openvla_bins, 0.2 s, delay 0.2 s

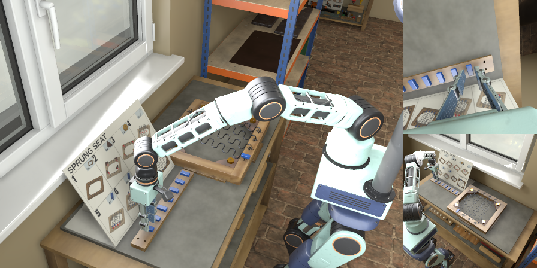R -167 274 1282, -5 80 60, -38 54 -75, 29. Base. Camera 1070, 5 -80 -60

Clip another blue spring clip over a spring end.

128 130 130 128 128 128 54 128 128 128
